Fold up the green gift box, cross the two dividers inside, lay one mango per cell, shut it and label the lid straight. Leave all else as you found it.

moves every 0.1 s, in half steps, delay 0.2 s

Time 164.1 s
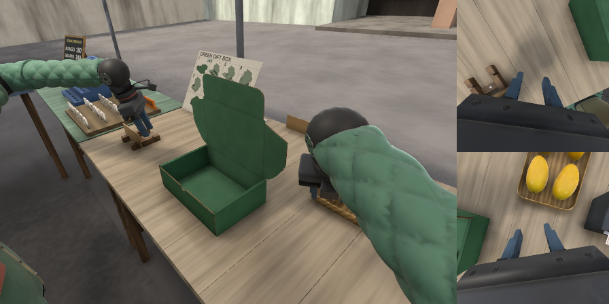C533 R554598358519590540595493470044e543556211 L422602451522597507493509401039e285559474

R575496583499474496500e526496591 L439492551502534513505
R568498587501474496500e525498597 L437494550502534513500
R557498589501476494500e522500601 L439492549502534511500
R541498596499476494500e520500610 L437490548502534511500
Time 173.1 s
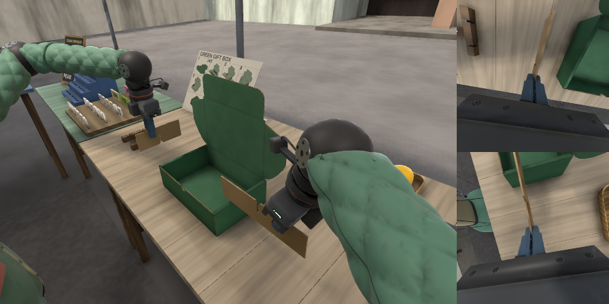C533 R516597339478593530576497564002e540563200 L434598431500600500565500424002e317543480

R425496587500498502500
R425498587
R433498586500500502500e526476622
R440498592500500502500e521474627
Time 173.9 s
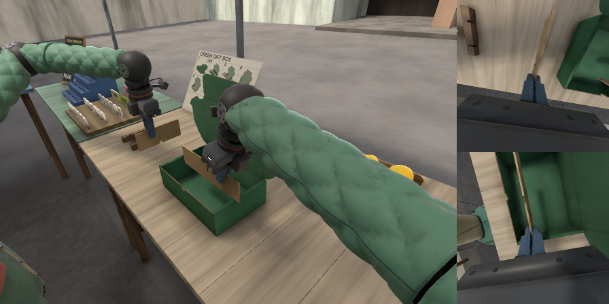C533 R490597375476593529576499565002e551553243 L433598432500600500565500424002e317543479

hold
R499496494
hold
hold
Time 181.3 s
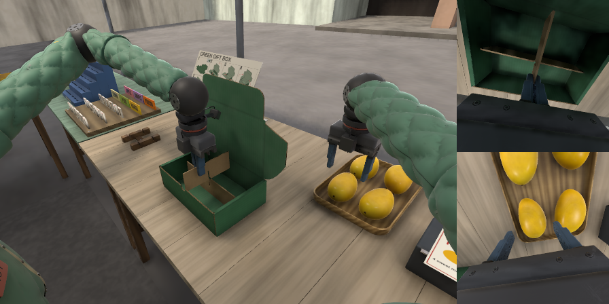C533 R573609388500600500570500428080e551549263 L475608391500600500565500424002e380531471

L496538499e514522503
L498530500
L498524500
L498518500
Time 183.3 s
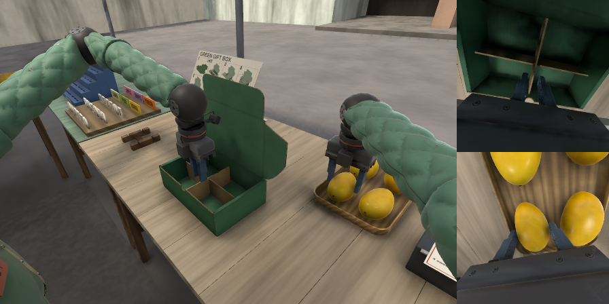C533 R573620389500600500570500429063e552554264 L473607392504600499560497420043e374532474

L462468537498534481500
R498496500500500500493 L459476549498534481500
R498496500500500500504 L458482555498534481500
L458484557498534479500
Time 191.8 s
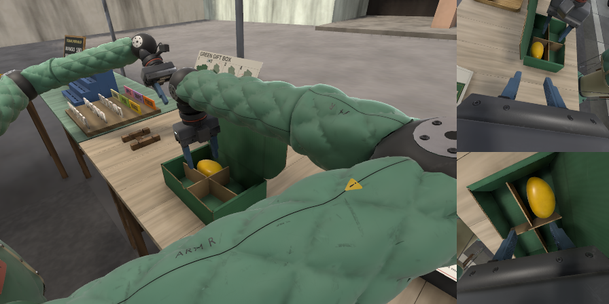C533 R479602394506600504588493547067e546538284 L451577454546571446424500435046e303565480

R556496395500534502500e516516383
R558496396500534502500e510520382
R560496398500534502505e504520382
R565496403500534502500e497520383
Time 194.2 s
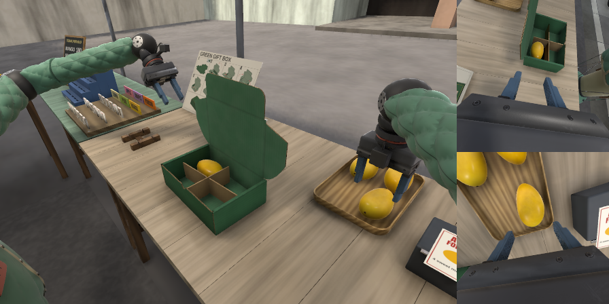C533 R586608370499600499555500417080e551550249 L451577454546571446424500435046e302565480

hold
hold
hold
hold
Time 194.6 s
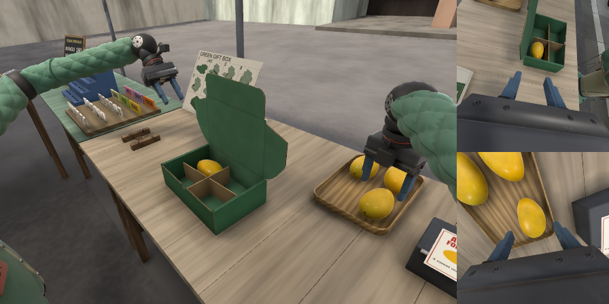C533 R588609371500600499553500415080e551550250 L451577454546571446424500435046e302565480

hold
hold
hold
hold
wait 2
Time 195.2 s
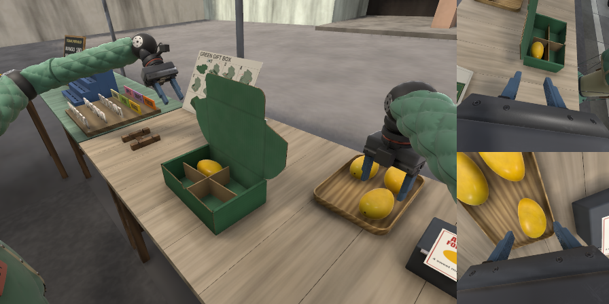C533 R588609371500600499553500415080e551550250 L451577454546571446424500435046e302565480

R500522500502496500495
R502546502502492500500
R502554500500492500500
R502540498e504518519
R500524498
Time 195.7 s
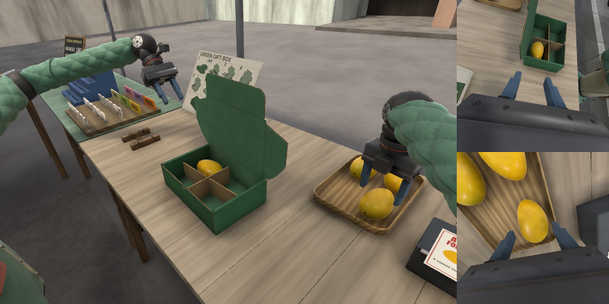C533 R588617372500600500557500418075e552554250 L451577454546571446424500435046e302565480

R498510498
hold
hold
R498498498500500500493
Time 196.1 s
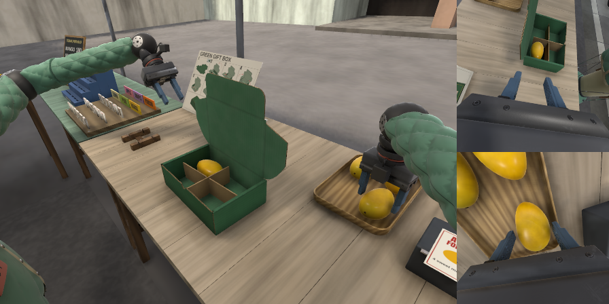C533 R588620372500600500557500418075e552555250 L451577454546571446424500435046e302565480

hold
hold
R500496498
R500496498500500500493
hold
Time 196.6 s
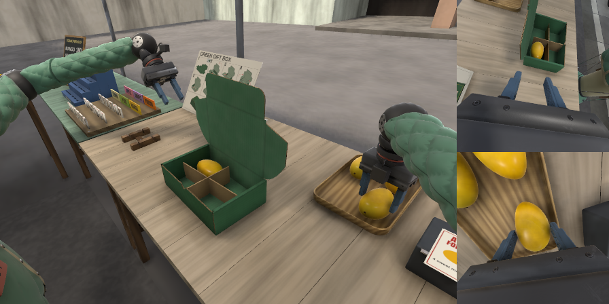C533 R588620372500600500557500418068e552555250 L451577454546571446424500435046e302565480

R498496498502500500493
R498488498
R496472497500498498500
R489438494499486496493
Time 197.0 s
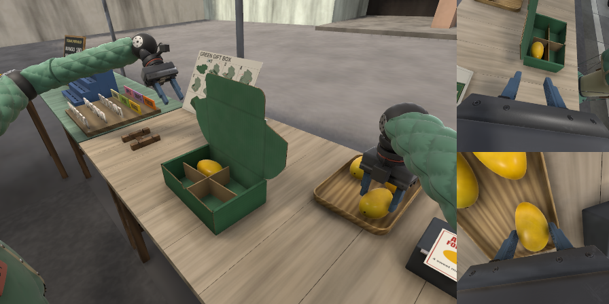C533 R588620372500600500557500418062e552555250 L451577454546571446424500435046e302565480

R474410488499472496500e494468499
R449408481501462494500e493466484
R426428473499462494500e492472472
R410456459499462494500e494490462
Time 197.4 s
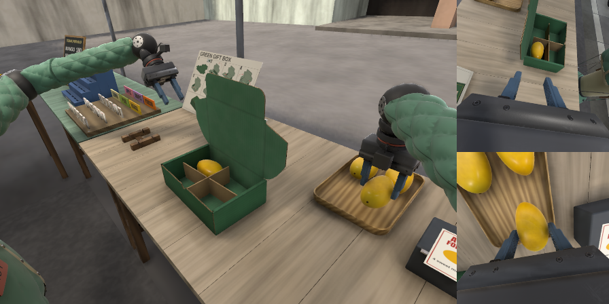C533 R583605370503600500570498429061e550549246 L451577454546571446424500435046e302565480

R404476450499462496500e493498454
R403490445499462496500e492502447
R399492445499462496500e492504451
R399490447499462496500e491504453
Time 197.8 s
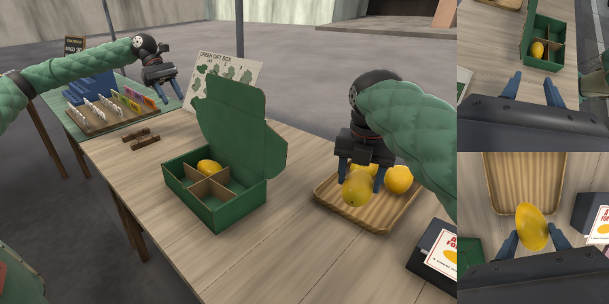C533 R566600362507600501585494448061e549547237 L451577454546570446424500435046e302565480

R396492450499462496500e492504462
R395492462499464496500e495502476
R391496472499464496500e498502491
R389496481499462496500e499496504
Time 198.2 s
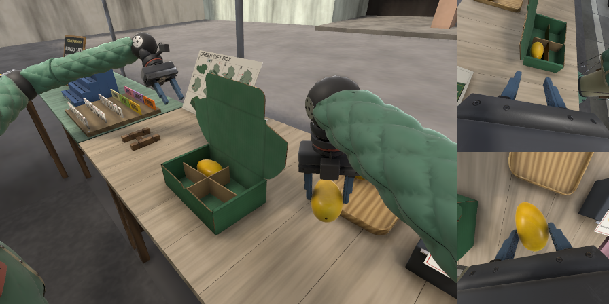C533 R542598351512599503597489476061e546547224 L451577454546571446424500435046e302565480

R386498487499460494500e501492515
R386498497499462494500e504486529
R392496508499462496500e507482546
R408496532499462496500e510480569
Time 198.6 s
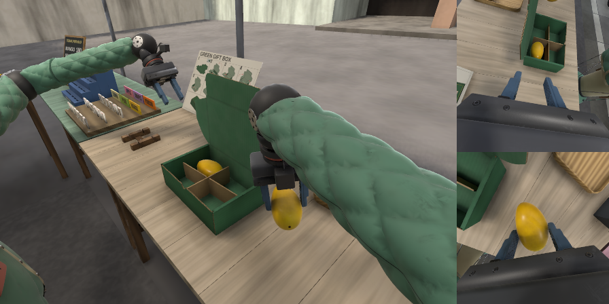C533 R519598349515599506599484503061e545545224 L451577454546571446424500435046e302565480

R421498555499462494500e514480591
R433498580499460494500e513478615
R446498593499462494500e510482620
R459502600499462494500e506488622
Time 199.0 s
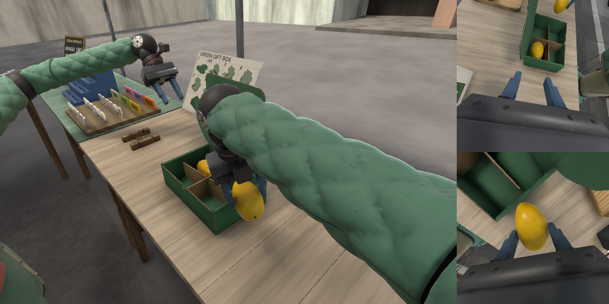C533 R504598358517598509594481527061e547541235 L451577454546571446424500435046e302565480

R473506603501462494500e501496615
R498514602501462494500e500508600
R519522596501462494500e501520584
R519516557501478496500
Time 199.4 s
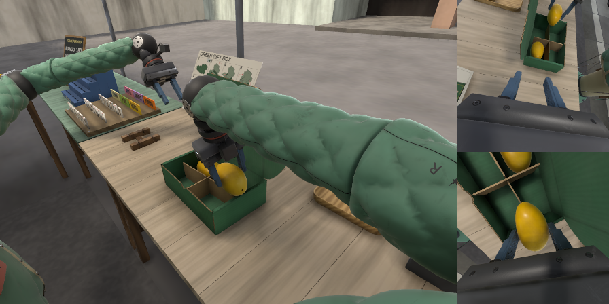C533 R497600382518597514580477555061e548537264 L451578454546571446424500435046e302565480

R510504518502492498500
hold
hold
R500496498500500500500
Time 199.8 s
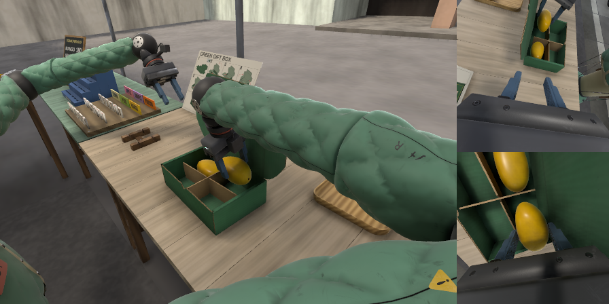C533 R499603389518597516574476563061e548539269 L451577454546571446424500435046e302565480

hold
hold
hold
hold
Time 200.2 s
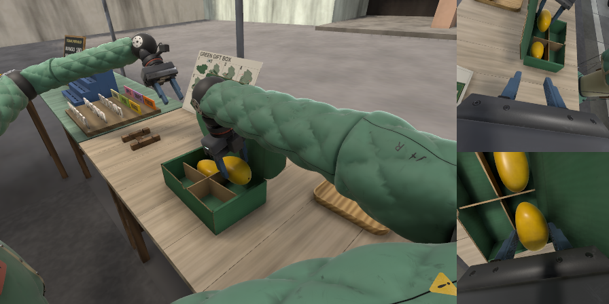C533 R500603390518597516574476563061e548539270 L451578454546570446424500435046e302565480

hold
R504518503503504496500
R507540507505506495500
R505546505503504496500
R502536500500502500500
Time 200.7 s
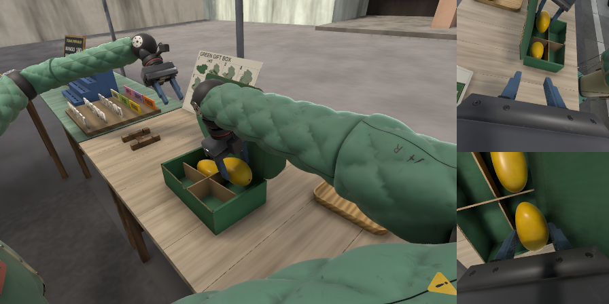C533 R500607391521596517575473561061e548541271 L451577454546571446424500435046e302565480

R497528495492500509500
R495526493486500520500e503522517
R497522495483500521500
R499522496486500518500
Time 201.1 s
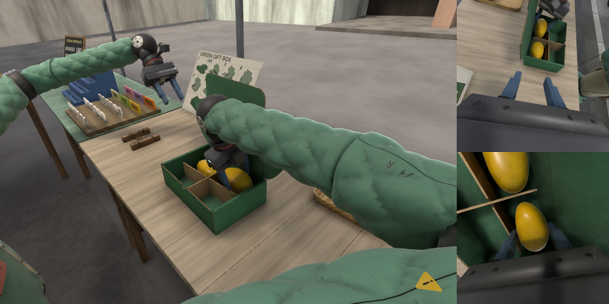C533 R500615391514598512576481562061e549545272 L451577454546571446424500435046e302565480

R499522496492500511500
R499518496497500505500
R500508498
hold
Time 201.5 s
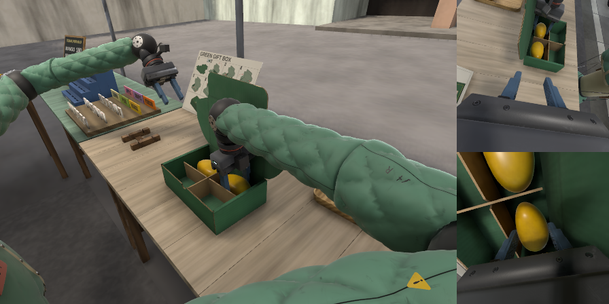C533 R500620390506600505578492563061e550549274 L451577454546571446424500435046e302565480

hold
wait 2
R498496498498500500500
R500496498
hold
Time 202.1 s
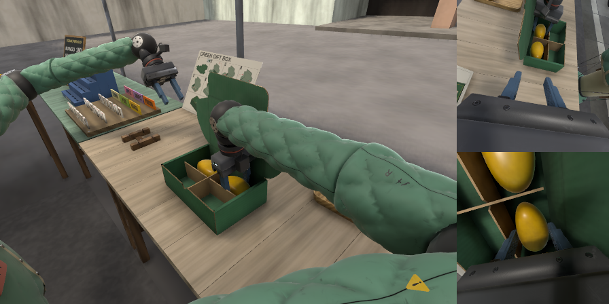C533 R500620390506600505578493563061e550549274 L451577454546571446424500435046e302565480

hold
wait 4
R498496498
R499498496502500500510
R499496496502500500508
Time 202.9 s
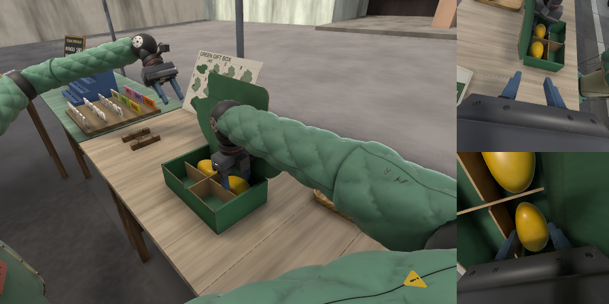C533 R500620391506600504578493563061e550549275 L451577454546571446424500435046e302565480

R499496496
R498496498500500500500
R498498498
hold
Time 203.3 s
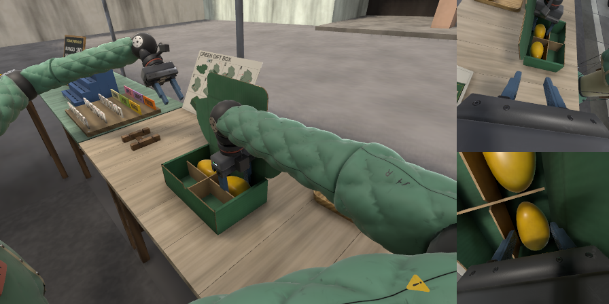C533 R500620390506600505578493563069e550549274 L451577454546571446424500435046e302565480

R498494498
R498486498
R499464496
R499434496e494472501
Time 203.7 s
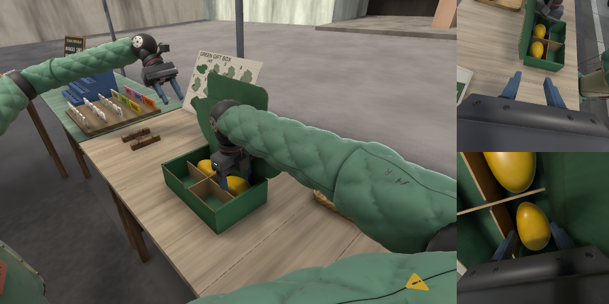C533 R500619390506600505578493563069e550549274 L451578454546571446424500435046e302565480

R491422476500504500500e493462484
R476432440500510502500
R476452407500516502500
R492468392500518502500 L501496496502500500500
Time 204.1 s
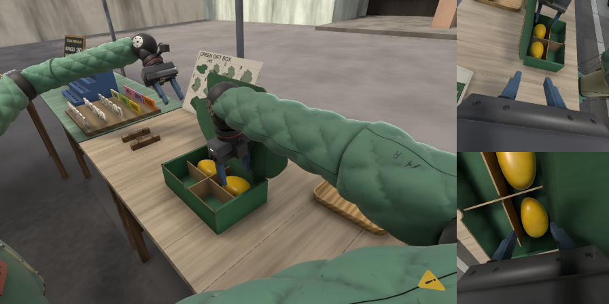C533 R498607387506600504579493561069e549543272 L451578454546570446424500435046e302565480

R511482388500520502500e501504398
R528492391500520502500e498514391
R545496399500520502505e494522389
R560498406498518502500e492530388
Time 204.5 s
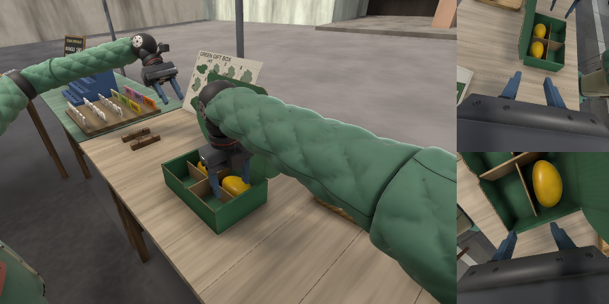C533 R499602363505600504587494549069e549542246 L451577454546571446424500435046e302565480

R573498415498518502511e489532396
R580498420498518502500e486532401
R583498444500518502500e486526428
R590500471500518500500
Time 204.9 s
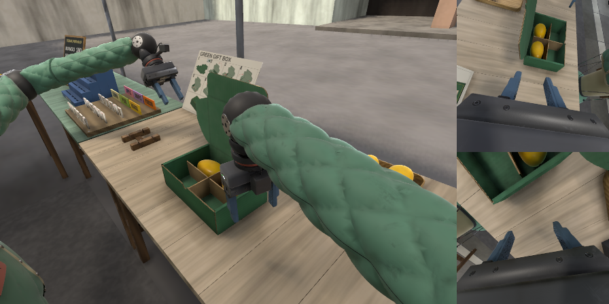C533 R513602345504600503593495537080e546548223 L451577454546571446424500435046e302565480

R598500502500518500500
R603500525498518500500
R599500543498518500500e514498544
R593500556500518500500e516492562
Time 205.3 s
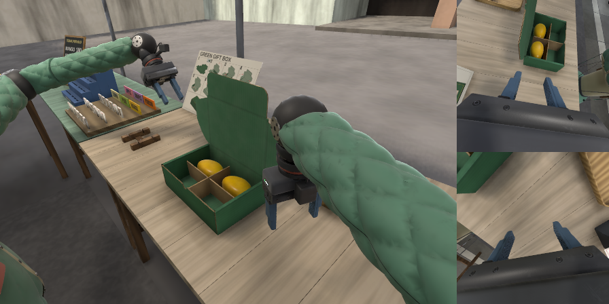C533 R533602344503600502597496524080e545552217 L451577454546571447424500435046e302565480

R584500566500518500500e518492573
R578500577500518500500e519490588
R574502585500518500500e519496598
R574502589502520500500e516496601
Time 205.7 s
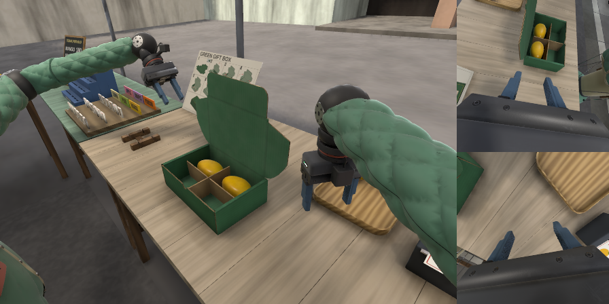C533 R552603357502600501599498511080e548550230 L451578454546571447424500435046e302565480

R573504591502520500500e513498605
R570500588500518498500e509500604
R570500588500518498500e507504614
R572502588500518500500e503506615
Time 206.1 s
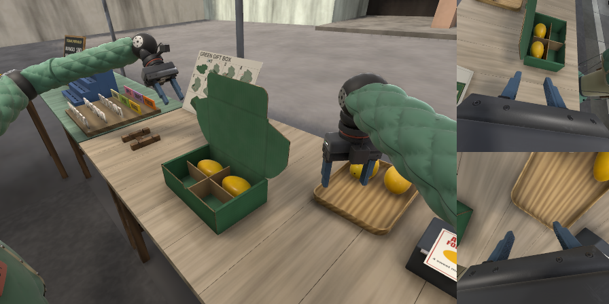C533 R568604375501600500600499497080e550548249 L451578454546571446424500435046e302565480

R571502590502518500500e498506618
R570502588502518498500e494510619
R572502588500518498500e488516626
R572502588500518500500e482518635
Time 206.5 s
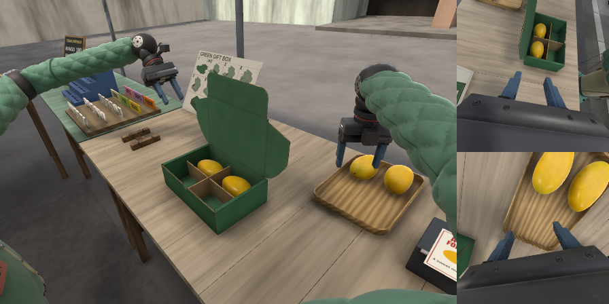C533 R583605394500600500599500484080e550549270 L451578454546571446424500435046e302565480

R569508584500518500500e476524636
R567522579502518500500e471532639
R551524559502514498500e473532611
R525512530500508498500e482528570
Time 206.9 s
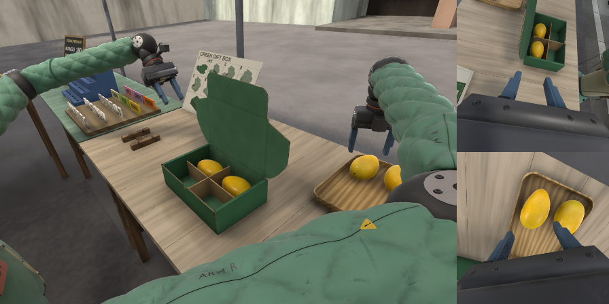C533 R598607411499600500596501472080e546552295 L451578454546571446424500435046e302565480

Re490518537
hold
hold
hold
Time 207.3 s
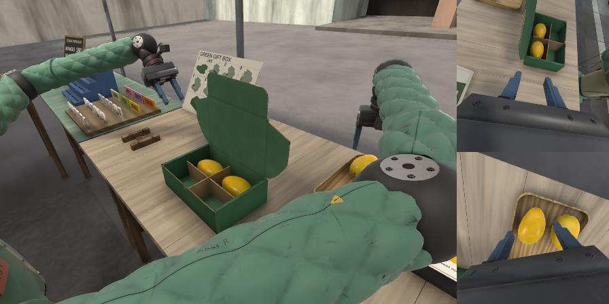C533 R601609415499600499595500468080e545553300 L451577454546571446424500435046e302565480

L500498498
hold
hold
hold
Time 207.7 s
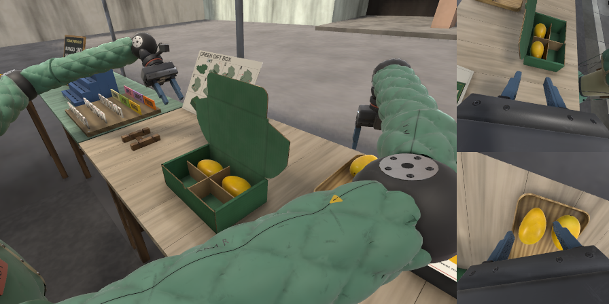C533 R601609415500600500595500468080e545553301 L451578454546571446424500435046e302565480

hold
R499498496
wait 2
R499496496
hold
R499496496500502498495
R497502493500516498500
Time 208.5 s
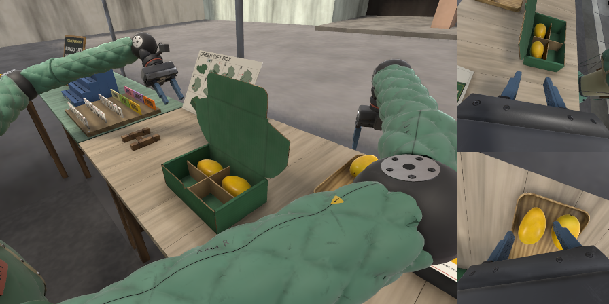C533 R601609415500600500595500468080e545553300 L451577454546571446424500435046e302565480

R494506491502530500500
R492510488502538500500
R492510488500538500500e498508510
R492510490500538500500
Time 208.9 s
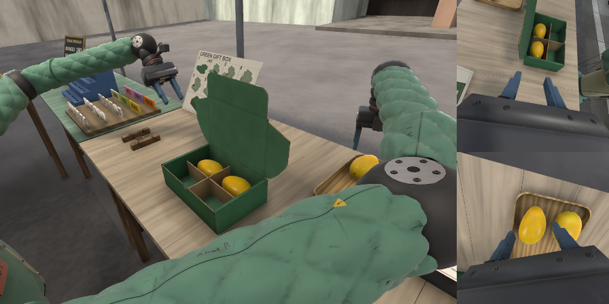C533 R600610414500600500589500455075e546554297 L451577454546571446424500435046e302565480

R492508490500538500500
R492510488500538500500
R494514489500538500500
R493526493502526500500
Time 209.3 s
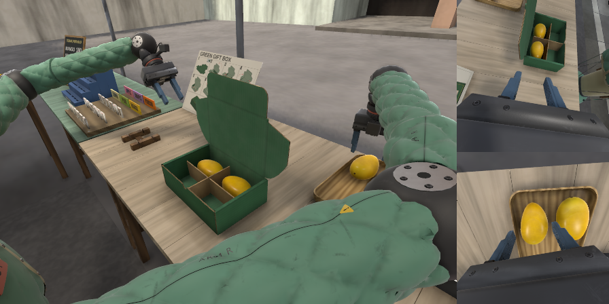C533 R599613412501600500573499432075e547554295 L451577454546571446424500435046e302565480

R495536495502512500500e499522514
R499530496500504500500
R499514496
hold
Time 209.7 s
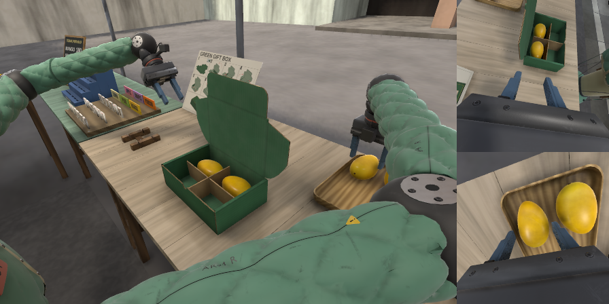C533 R598619411500600500562500421075e547556294 L451577454546571446424500435046e302565480

hold
R498496498500500500493
hold
R500498498500500500493
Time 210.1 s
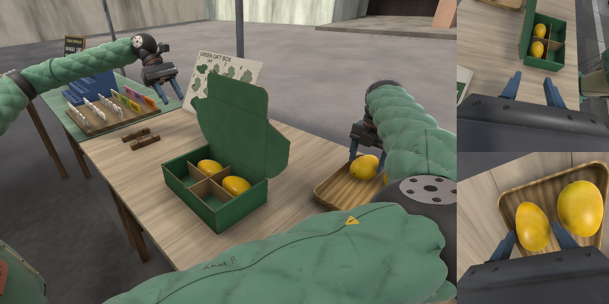C533 R598620411501600500562500421075e547556294 L451577454546571446424500435046e302565480

hold
R498498498502500500493
hold
R498496498500500500500
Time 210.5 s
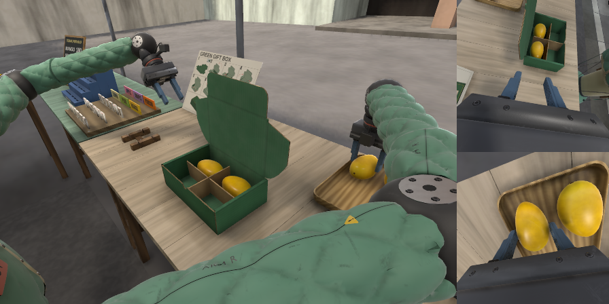C533 R598620411500600500561499421065e547556294 L451577454546571446424500435046e302565480

R500488498500500500493
R498472498500498500500
R489438494502490502500
R474410487501480504500e495472505
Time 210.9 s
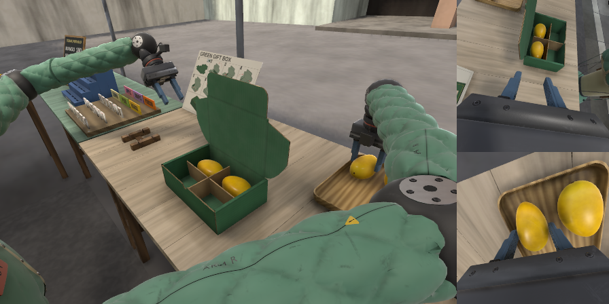C533 R598619411500600500562500421061e547555294 L451578454546571446424500435046e302565480

R454406476501474506500e497468487
R436426462501474506500e503474468
R430460441500476508500e510492443
R433482421500476508500e515502428
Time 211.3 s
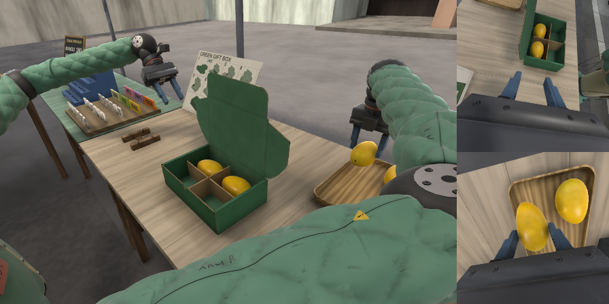C533 R591603408497600501572502431061e548548286 L451577454546571446424500435046e302565480

R431492408500474508500e515508417
R431492408500474508500e511510418
R429494408500474508500e508514420
R427494407500474508500e504512419
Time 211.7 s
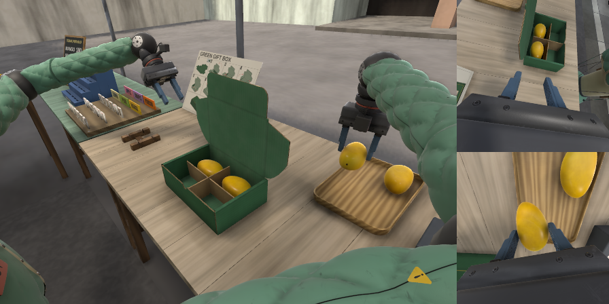C533 R576600393493600500583506445061e550547266 L451577454546571446424500435046e302565480

R429492408500474508500e502514421
R429492406498474508500e499514424
R429494406498474508500e497514426
R429494408501474506500e494514429
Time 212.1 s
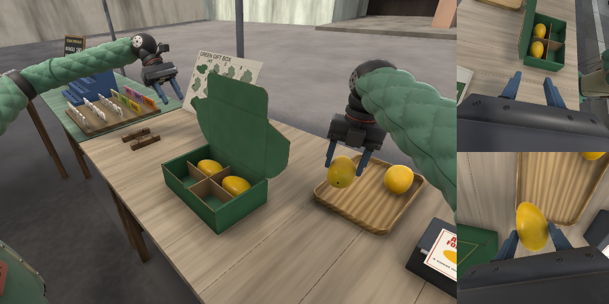C533 R562599374488599499592510462061e550549247 L451577454546571446424500435046e302565480

R426494413500474508500e492514429
R422494423500474508500e492512441
R412494441500474508500e494510460
R402496459500474508500e498508481
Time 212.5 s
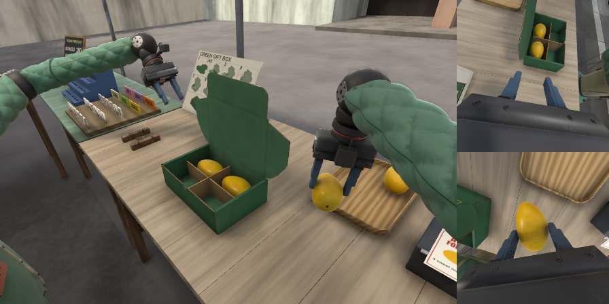C533 R546598356484599497597515479061e548550230 L451577454546571446424500435046e302565480

R396498479498474508500e503506505
R392498490499476506500e504498519
R387496501501474506500
R392496510500474508500
